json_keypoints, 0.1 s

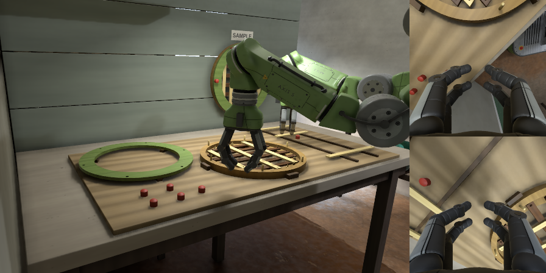R 386 -466 75, 0 1 -100, 13 99 1, 22, tips 18 -19 147, 18 19 146, -18 19 147, -18 -19 146. L 587 4 91, 0 0 -100, -97 25 0, 24, tips 18 20 147, 18 -20 146, -18 -19 146, -18 20 146. Base. Camera 636 739 350, 6 -97 -25, -100 -7 3
{"right": {"points": [385.4, -467.1, 194.5, 383.3, -486.9, 74.4, 388.6, -445.3, 74.7], "thumb": [18.4, -18.8, 146.9], "index": [18.4, 19.2, 146.5], "middle": [-18.4, 18.9, 146.7], "ring": [-18.4, -18.8, 146.4]}, "left": {"points": [587.3, 3.7, 211.1, 566.2, 9.2, 91.2, 608.3, -1.8, 91.1], "thumb": [18.4, 19.8, 146.8], "index": [18.4, -19.7, 146.4], "middle": [-18.4, -19.4, 146.2], "ring": [-18.4, 19.8, 146.3]}, "base": [0.0, 0.0, 0.000]}

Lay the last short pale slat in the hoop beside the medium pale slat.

{"right": {"points": [367.7, -505.8, 194.5, 368.2, -526.7, 74.5, 366.6, -484.7, 74.5], "thumb": [18.3, -18.2, 146.4], "index": [18.4, 19.3, 146.4], "middle": [-18.4, 18.6, 146.3], "ring": [-18.4, -19.1, 146.5]}, "left": {"points": [587.4, 3.7, 211.0, 566.2, 9.3, 91.0, 608.4, -1.7, 91.0], "thumb": [18.4, 20.3, 146.6], "index": [18.4, -19.4, 146.3], "middle": [-18.4, -19.3, 146.3], "ring": [-18.4, 20.4, 146.3]}, "base": [0.0, -0.1, 0.000]}
